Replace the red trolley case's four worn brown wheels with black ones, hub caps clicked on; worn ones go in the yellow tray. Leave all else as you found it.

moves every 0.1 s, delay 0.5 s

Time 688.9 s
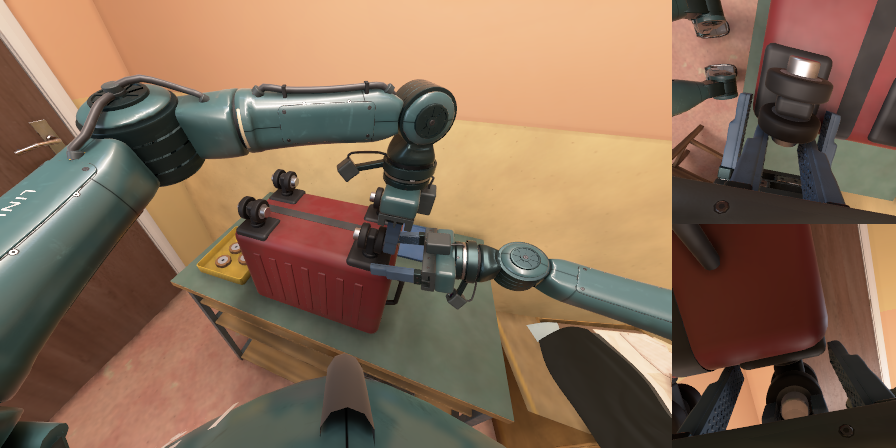C541 R520582323408522533466499406088e630559259 L526574321501600499534500594037e452523311 E502541

R512472498e506484490 L483470506
R514471499e506485488 L472468511
R514473500e505488488 L467469512
R514476500e504490489 L464473513
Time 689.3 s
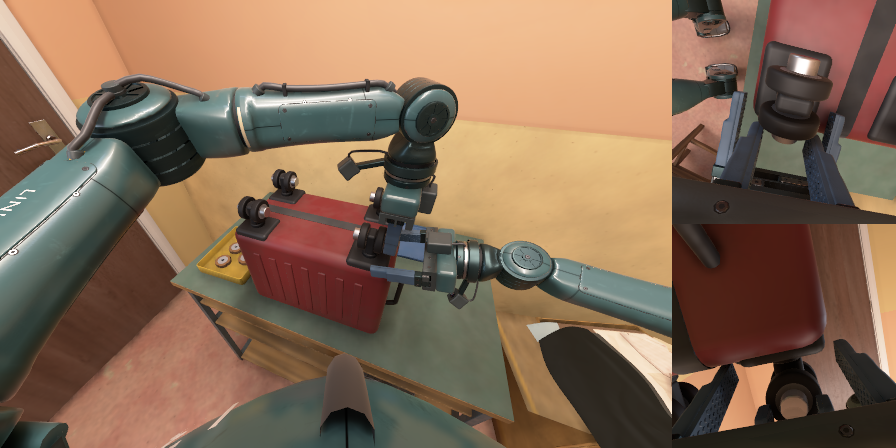C541 R522579323408522533466500406088e630557258 L526570321501600499534500594037e451521310 E502541

R513479500e503493490 L465476513
R511483501e502494493 L469481511500500501500
R508488501e502496494 L475485509
R504493500e501498497 L485493506
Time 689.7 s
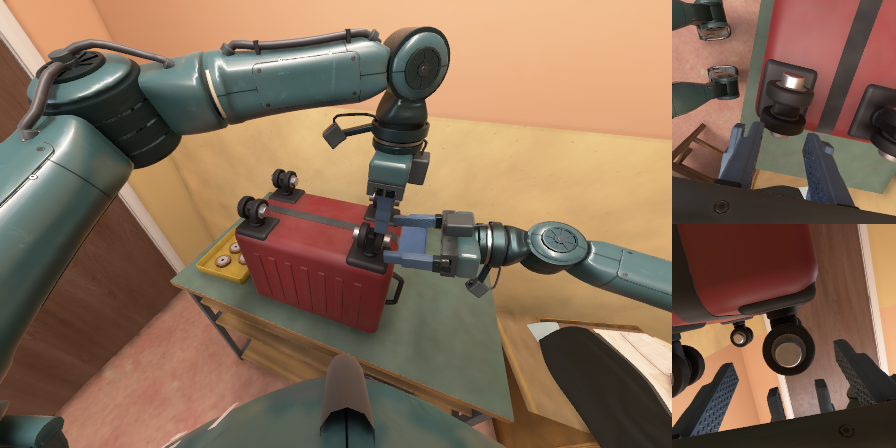C541 R527568322408522533466500406088e633550254 L518559324501600499534500594037e443515309 E502541

Re500497500
hold
L501500500
hold
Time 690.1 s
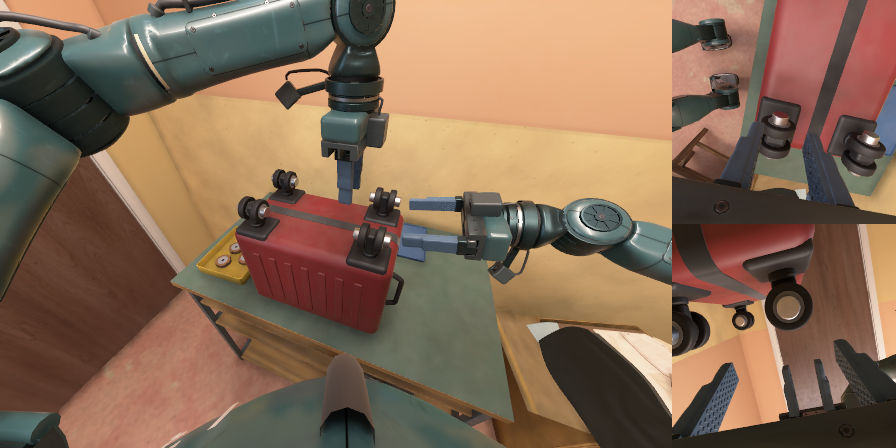C541 R532560323408522533466500406088e634548250 L504550329501600500534500594037e434512307 E502541

hold
hold
hold
hold
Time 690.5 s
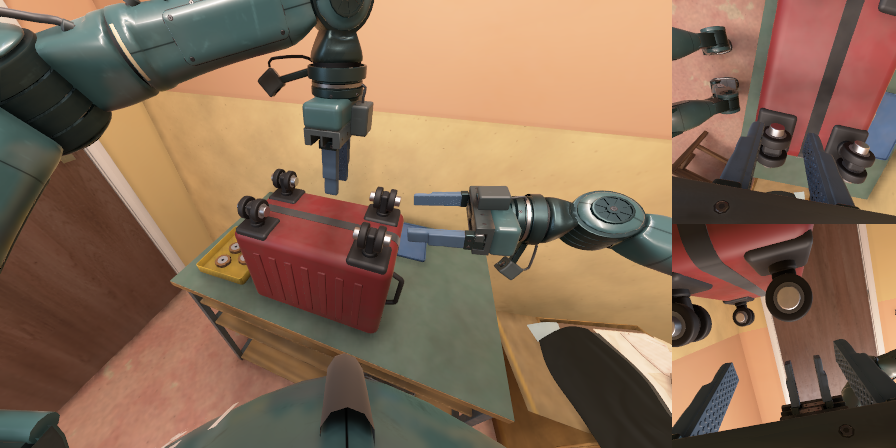C541 R532559323408522533466500406088e634547250 L502548330501600499534500594037e433512306 E502541

hold
hold
hold
hold
